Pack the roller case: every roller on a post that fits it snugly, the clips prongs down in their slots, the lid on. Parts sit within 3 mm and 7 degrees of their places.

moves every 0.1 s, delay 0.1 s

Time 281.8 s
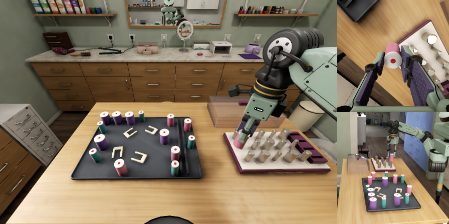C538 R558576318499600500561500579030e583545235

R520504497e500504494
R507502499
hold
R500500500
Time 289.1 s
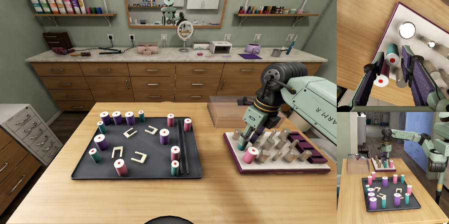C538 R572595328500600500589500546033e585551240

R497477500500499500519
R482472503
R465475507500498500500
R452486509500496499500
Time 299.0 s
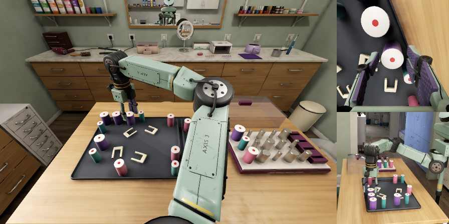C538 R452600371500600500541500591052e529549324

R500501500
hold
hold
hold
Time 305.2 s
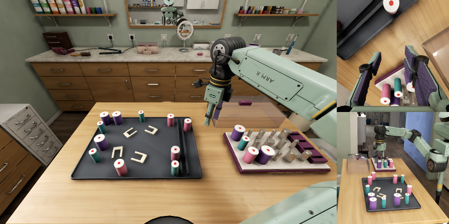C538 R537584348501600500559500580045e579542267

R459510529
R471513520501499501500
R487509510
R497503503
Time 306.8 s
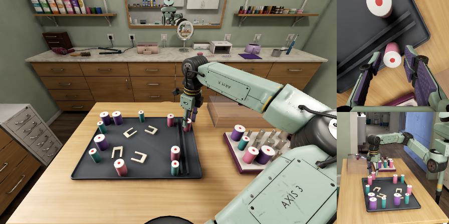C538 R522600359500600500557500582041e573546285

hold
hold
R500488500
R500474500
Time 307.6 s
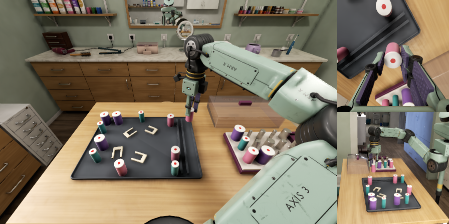C538 R523581359500600500557500582030e571540284

R549484476
R555494474
R555500473
R555500473
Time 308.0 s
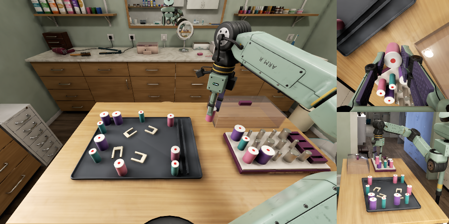C538 R545575348500600500557500582030e577539270

R554500473
R555501472
R556501473
R551501475
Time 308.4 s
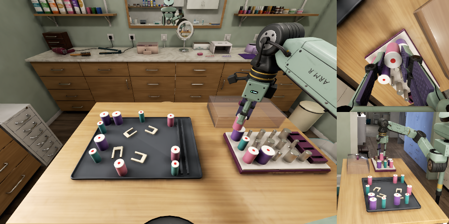C538 R568576336500600500557500582030e582544254

R541503479
R529505485
R515504494
hold
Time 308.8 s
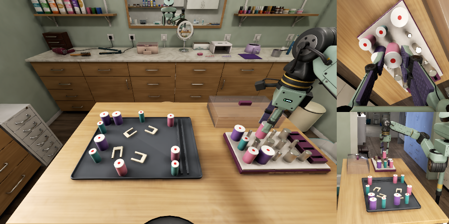C538 R584577329500600500557500582030e584548244

R500500500
hold
hold
hold
R499510500e501502497
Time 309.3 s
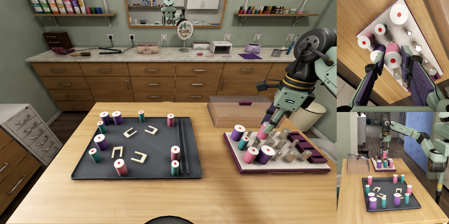C538 R584577328500600500557500582030e585548244

R499520500e502506495
R500525501e501503493
R500527501e499499491
R500528500e500501492
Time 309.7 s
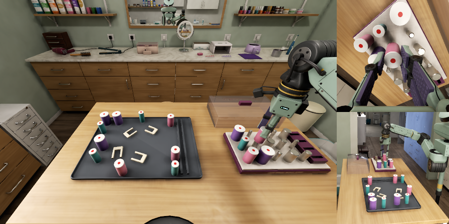C538 R584584329500600500557500582030e585549242

R500528499501500500510e503510494
R500517500
hold
R500500500
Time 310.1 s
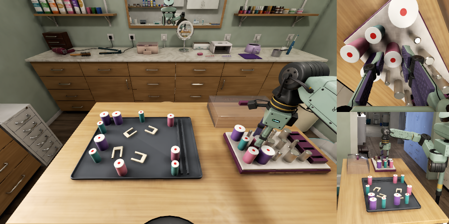C538 R584595328500600500557500582037e586552240

hold
hold
R500487500
R497475499500500500497
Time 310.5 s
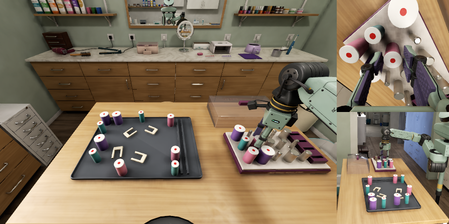C538 R584594328500600500557500582040e586552240

R480471494500502500500
R462476490499504500500
R449486486499506500500
R442496484500508500500
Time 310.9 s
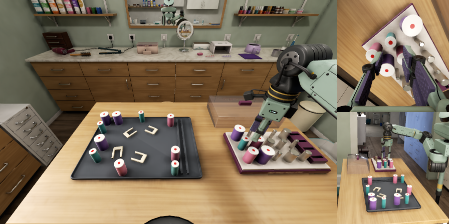C538 R573583326501600500561500580037e583546239

R439501483500510501500e499498496
R440502483500512501500e500500502
R441503484499513501500e502503509
R440502483499514501500e500498513
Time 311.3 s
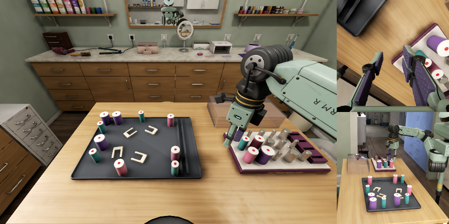C538 R548583318501600501572499569037e582543237

R439502483500513501500e501500520
R439503483500511501500e500499525
R439505484500508502500e499501534
R442506485499506502500e498500539
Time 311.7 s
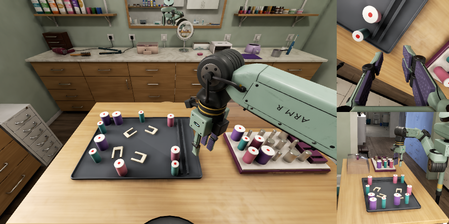C538 R522585311501600501583498556037e582542244

R455510487499504501500e498504537
R470513491e499504525
R485509496
hold
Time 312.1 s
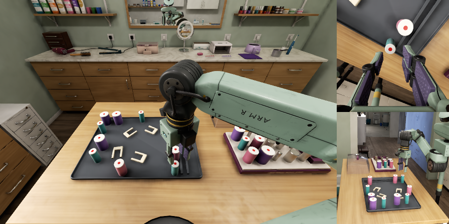C538 R506588307501600500586499552037e581542258

hold
hold
R500512501
R500523501
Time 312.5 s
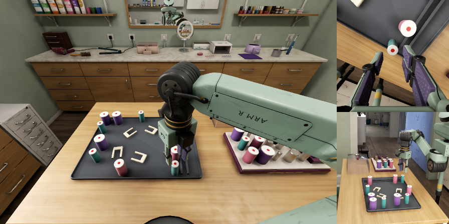C538 R505589306500600500586500552037e581542259

R500525500
R500521500
R500513500501501500500
R500507500500501501479
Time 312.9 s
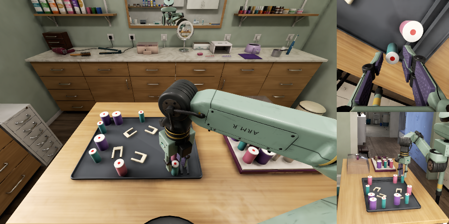C538 R505599307500600500586500552037e582545260

R500503500500500500500
hold
hold
hold
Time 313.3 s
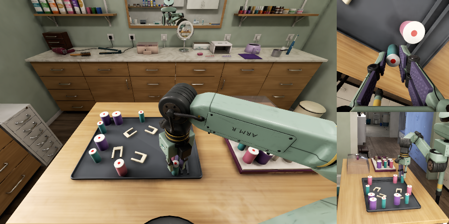C538 R505601307500600500586500551024e582546260

hold
hold
R500488500500500500490
R500473500
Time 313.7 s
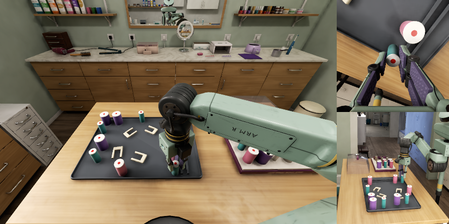C538 R505600307500600500586500551023e582546260

R502456501
R506448503
R523455510499498500500
R541469518499497500500
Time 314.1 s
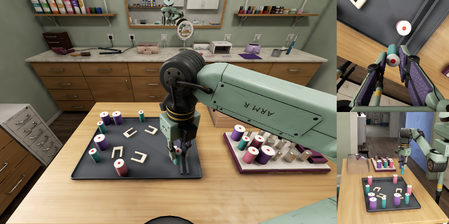C538 R507581308500600500586500552023e580541259

R553485523500496500500e508514485
R558496526500495500500e506508480
R557500525500493499500e504504482
R559500526501492499500e501500485
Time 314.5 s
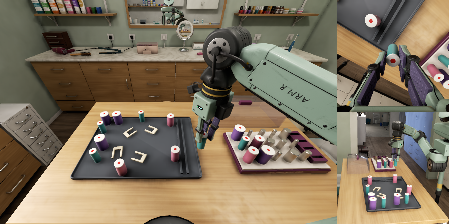C538 R530575318499600499582501557023e583545253

R558501526501492499500e500498490
R559501526501492499500e498495494
R560501526501492498500e499499502
R560501526501493498500
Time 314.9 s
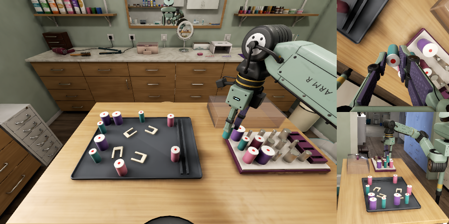C538 R551576327499600499575501566023e583545248

R557501525500495499500
R556502524500497499500
R546504520e499500513
R532506514e496491506
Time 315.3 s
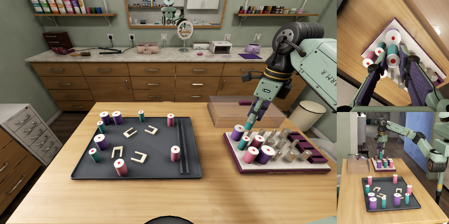C538 R578576339499600499570501571023e584547254

R517504507e496490500
hold
hold
hold
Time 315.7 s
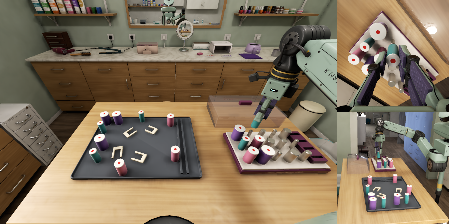C538 R584577341500600500570500572023e582545256

R500510501500499500500
R500521501
R500526500
R500527499
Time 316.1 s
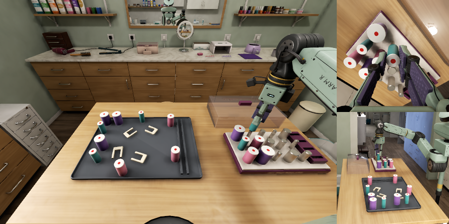C538 R584583342500600500569500572023e583547255

R500528500
R500528500500500500510
R500518500
hold
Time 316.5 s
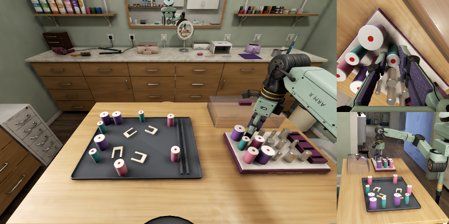C538 R584594341500600500569500572025e585552254

R500500500
hold
hold
R500487500
R497475501500500500504
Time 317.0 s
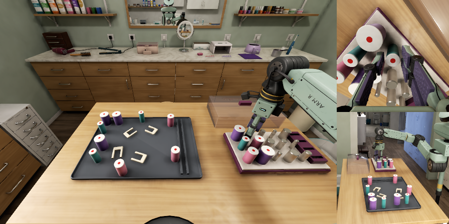C538 R584595342500600500569500572033e586553253

R480471506
R462476511500498500500
R448486515500497500500
R442496516500497500500
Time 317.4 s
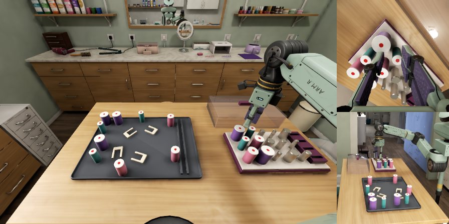C538 R576584344500600500568500573033e583547257

R441501517500496500500
R439501517500494500500
R441501516500494501500
R439501517500493501500
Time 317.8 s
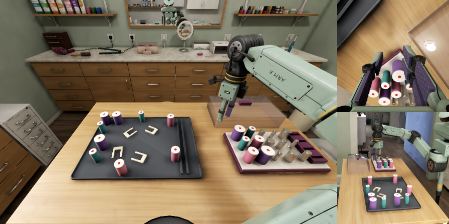C538 R551583351501600500564499577037e579544268

R441502517500492501500
R440502517500492500500
R439501517500492500500
R440501517501492501500
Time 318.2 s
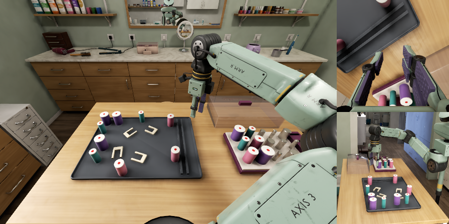C538 R524584358501600500555500584037e572542284

R442502517501493501500
R442501517500494501500
R439501517500494500500
R441502517501495500500
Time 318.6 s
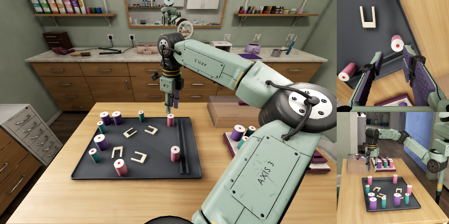C538 R498584365500600499545501589037e558540301

R442503516501497501500
R445505516501498501500
R456510513501498500500
R471512508
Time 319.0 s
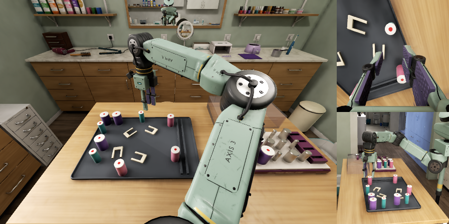C538 R473586372500600500540500592037e541540315

R487509504
R497503502
hold
hold
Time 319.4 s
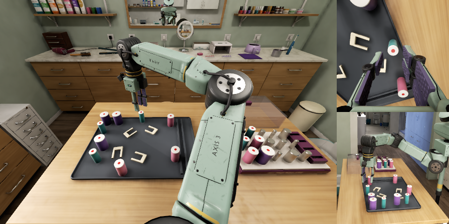C538 R465589374501600500539500592037e535542319

R501512500
R501523501
R501526501
R500521500
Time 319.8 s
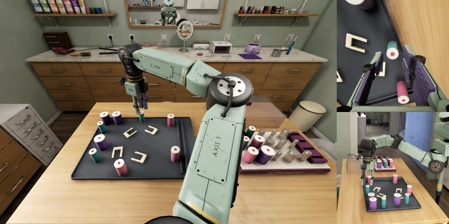C538 R466595375500600500539500592037e536544319

R500513500
R500507500500500500479
R500503500
R500502500
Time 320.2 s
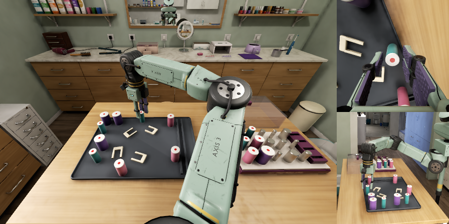C538 R466600375500600500539500592036e537546320

hold
hold
hold
hold
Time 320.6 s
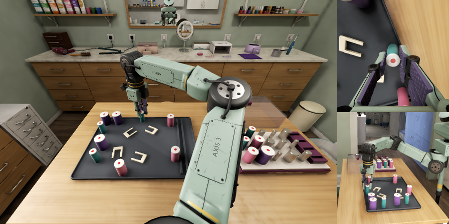C538 R466601375500600500539500592023e537547320

hold
R500487500500500500490
R500471500
R502454499
R507446497
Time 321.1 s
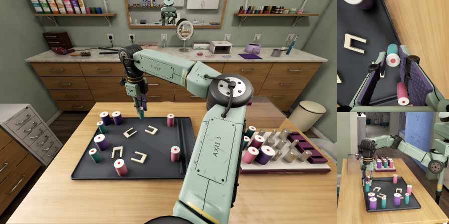C538 R466593375500600500539500592023e536544319

R524456488e514491488
R543471480e534499480
R555488476
R558497474
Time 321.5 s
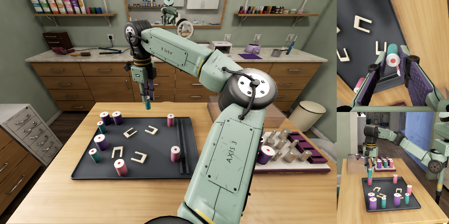C538 R479576369500600501539499592023e542539313

R558501474
R559501474
R560501473e539505457
R560501472e535503453
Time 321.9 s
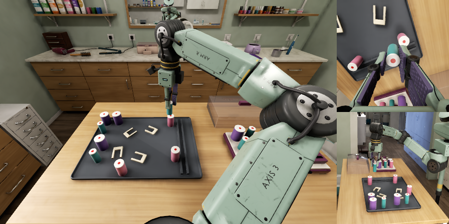C538 R504575358500600501539499592023e562541297

R559501473
R559501473
R558501474
R559501473499500500500e520508454
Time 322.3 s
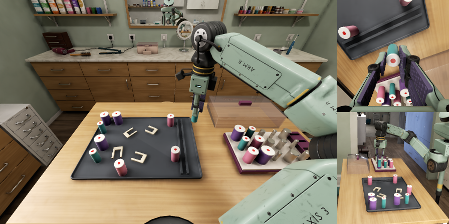C538 R529576346500600501539499592023e576544278

R560501473e515504452
R560500473e509495449
R558500473e506497454
R557500474e504502460
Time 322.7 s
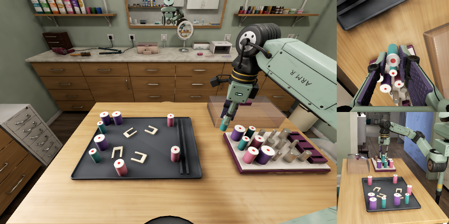C538 R555576335500600500539500592023e583546257

R558501474e500497461
R559500474e498496465
R557499474
R555502475
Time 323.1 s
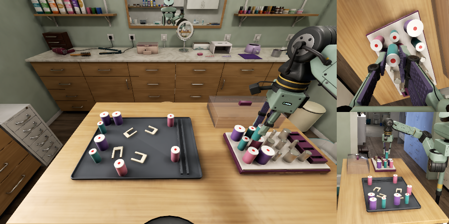C538 R580576324499600500539500592023e583545240

R544504481e497497482
R532505486e495491486
R515503493e496493493
R504502498e499499498
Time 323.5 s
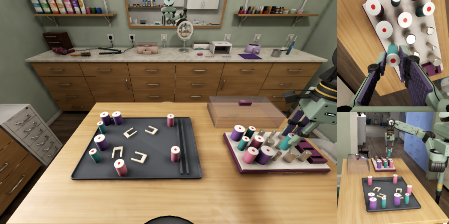C538 R596577316499600500539500592023e583545232

hold
hold
hold
R500510500
R500520500
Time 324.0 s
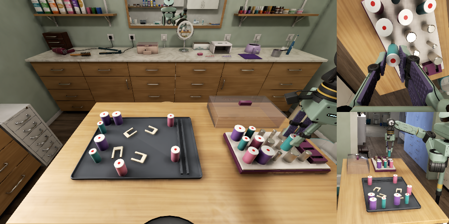C538 R597577316500600500539500592023e582545231

R500525500
R499526501
R500528500
R500528500500500500510
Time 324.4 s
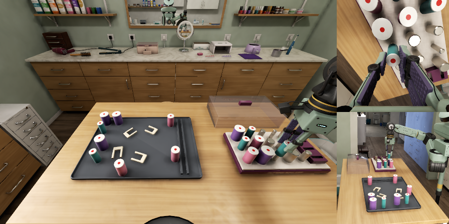C538 R597587316500600500539500592023e584550230

R500518500
hold
hold
hold
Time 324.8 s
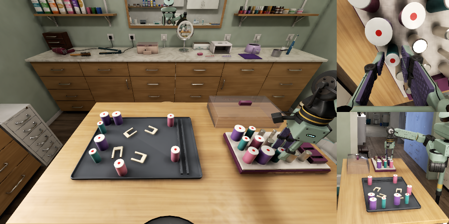C538 R597595316500600500539500592033e585554229

hold
R500487500
R497474500500500500519
R479470502
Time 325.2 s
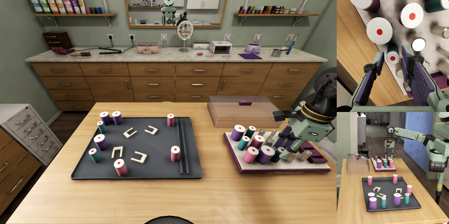C538 R597591316500600500539500592033e585553229

R459477504500501500500
R444486507500502500500
R439496507500503500500
R436500508500503501500
